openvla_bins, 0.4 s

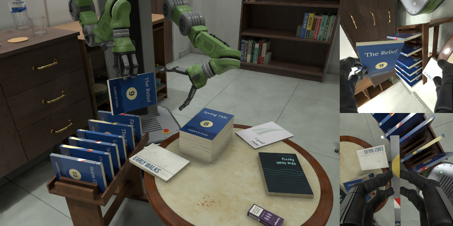R -169 -142 1090, 8 96 28, -64 -17 75, 8, tips 18 -12 145, 18 12 146, -18 12 146, -18 -12 145. L 10 -96 1118, -83 40 38, 47 88 8, 126, tips 18 83 141, 18 -83 141, -18 -83 141, -18 83 141. Base. Camera 1150, -4 -87 -49

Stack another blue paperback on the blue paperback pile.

143 116 115 106 52 92 0 128 128 128 128 128 128 128 128 128 128 128 128 98 112 129 136 106 160 255 128 128 128 128 128 128 128 128 128 128 128 128 128 128 128
